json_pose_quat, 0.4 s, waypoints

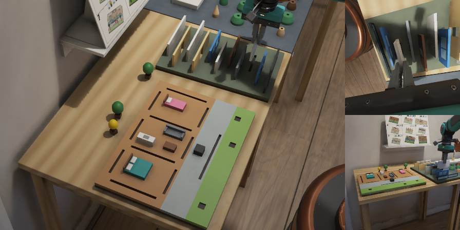R 506 -350 881, 0 0 -100, 96 -27 0, 5. Camera 702 810 1830, 2 -66 -75, -99 -9 5
{"arm": {"position": [0.506, -0.350, 0.881], "rotation": [0.001, -0.795, -0.606, 0.001], "gripper": 0.005}}

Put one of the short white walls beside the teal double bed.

{"arm": {"position": [0.610, -0.227, 0.900], "rotation": [0.002, -0.798, -0.602, -0.001], "gripper": 0.000}}
